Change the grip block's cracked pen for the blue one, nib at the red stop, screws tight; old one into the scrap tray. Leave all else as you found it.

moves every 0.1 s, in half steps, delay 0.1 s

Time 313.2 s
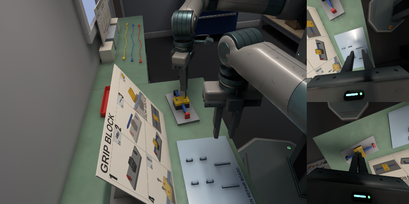C540 R519626416500600500468500405003e555561494 L538618346500600500600500492030e571558268

R503498492502362502500
R505498493502360500500
R509498493502360500500e497512491
R509498495500360500500e497512493
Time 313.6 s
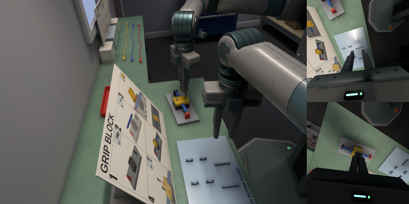C540 R519626415500600500549500413003e555563492 L538618346500600500600500492030e571558268

R511498498500360500500e500508500
R510498500500358500500e498510498
R512498500500358500500e498510498
R512498502500358500500e500510502
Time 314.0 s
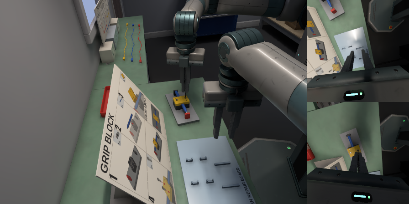C540 R520626414500600500598500480003e555564492 L538618346500600500600500492030e571558268

R512498504500360500500
R509498506500360500500
R509498508500362500500
R507498509500362500500e501508506
